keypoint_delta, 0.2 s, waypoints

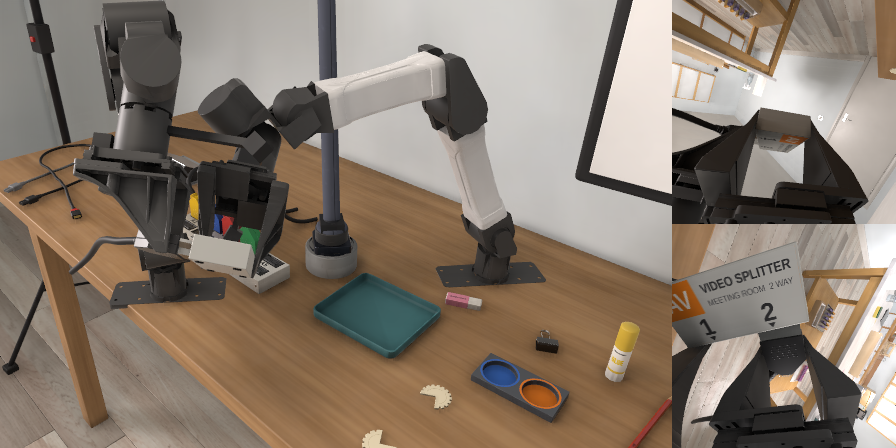R -177 325 526, -8 78 -62, 5 -62 -78, 46. L -127 394 593, -10 32 -94, 98 18 -4, 60. Camera 618, 1 49 87, 100 -1 0

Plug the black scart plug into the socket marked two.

R501499503501493492500505508 L500500500491498500511501499
